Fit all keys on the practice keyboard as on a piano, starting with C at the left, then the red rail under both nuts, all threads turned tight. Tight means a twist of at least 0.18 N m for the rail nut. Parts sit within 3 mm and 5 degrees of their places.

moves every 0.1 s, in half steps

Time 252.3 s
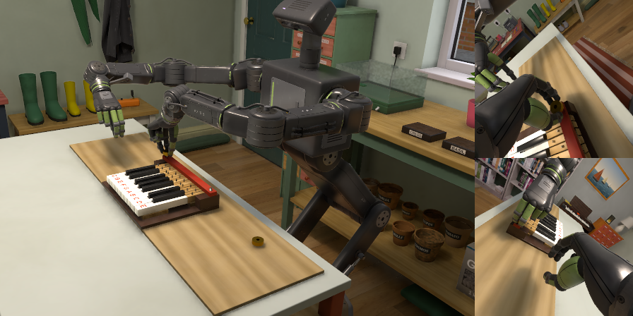C523 R412642619515596477545473415030t515524624i524569625m506569625r490541566l478539560e445613698 L454649606501600500550499413021t514471624i524435626m505436625r490457556l478459551e519604543

L499502502500546500500t500497500i500502500m500501500
L498502503500516500500t500501500i500498500m500499500
Lt500503500i500496500m499497500
Lt500506500i500493500m500493500r500500501l500500501
Lt501506500m501493500r500500503l500501503
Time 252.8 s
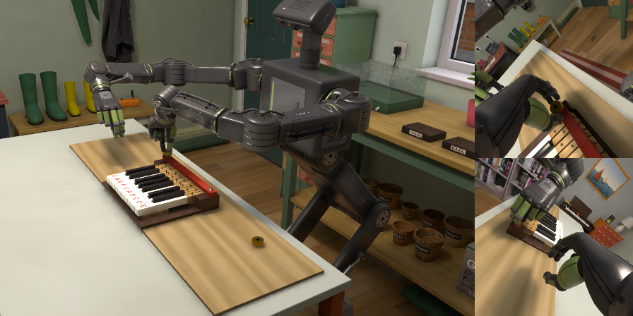C523 R412642619515596477545473415030t515524624i524569625m506569625r490541566l478539560e445613698 L454649606501600500531500405027t514474625i524432626m505433625r490457556l478459551e517607546

L498502503t501503500i500497500m501496500r500501503
Lr500502506l501502505
Lr500501504l500500504
Lr500500504l500500503
Lr500500503l500500502
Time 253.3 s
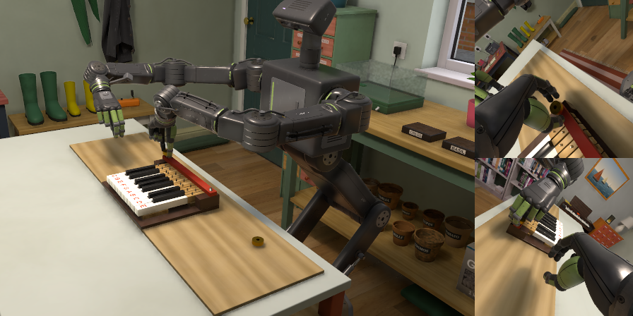C523 R412642619515596477545473415030t515524624i524569625m506569625r490541566l478539560e445613698 L454649607501600500531500405035t515478625i524428626m506428625r490459563l478460557e517607546

hold
Lr500500502
L497494501r500500502l501500501
L499472497
L511458483500496500500t500501500
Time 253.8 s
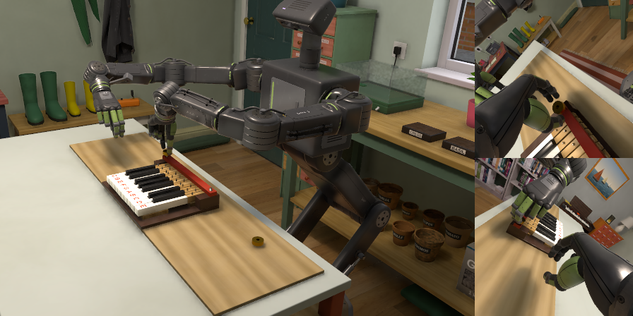C523 R411642619515596477545473415030t515524624i524569625m506569625r490541566l478539560e445613698 L454647606501600500531500405035t515478625i524428626m506428625r490459566l479460559e517606546

L538470448500490500500
L561488414500484500500l500501501
L571498396500482500500e617506382
L572500394500482500500e627504393
L572502399500482500500e631508408
